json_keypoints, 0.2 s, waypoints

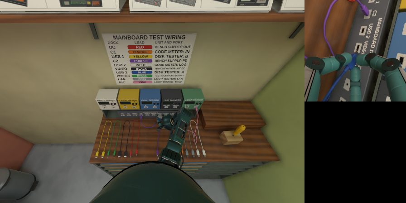R 569 -48 93, 61 52 -60, 75 -16 64, 12, tips 0 -16 152, 9 5 150, -15 9 152. Base. Head 0 50. Camera 107 0 837, 64 0 -77, 0 -100 0
{"arm": {"points": [495.8, -109.6, 165.2, 557.2, -45.2, 83.1, 581.6, -50.3, 103.6], "thumb": [0.0, -15.6, 151.7], "index": [8.9, 5.1, 150.1], "middle": [-15.1, 8.7, 152.1]}, "base": [0.0, 0.0, 0.000], "head": [0.001, 0.873]}

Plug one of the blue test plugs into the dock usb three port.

{"arm": {"points": [487.9, -95.0, 154.5, 566.7, -46.5, 77.5, 580.7, -54.8, 89.1], "thumb": [0.0, -10.9, 150.0], "index": [8.8, 5.1, 150.1], "middle": [-9.9, 5.6, 149.2]}, "head": [0.000, 0.871]}
